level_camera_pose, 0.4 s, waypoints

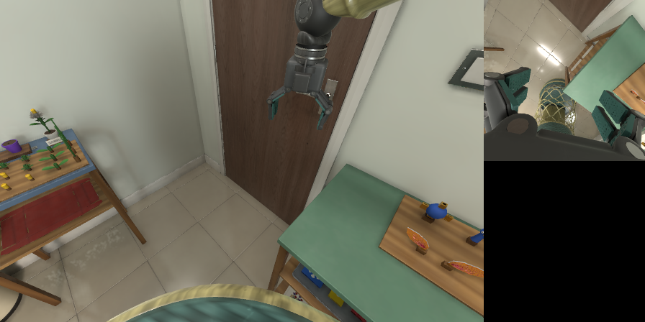R 141 264 453, 0 100 0, 92 0 -39, 112. Base. Head 23 42. Camera 591, 0 67 74, 100 0 0
R535566363500600500592500461112 B500500500 E500500

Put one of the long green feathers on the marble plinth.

B500500353
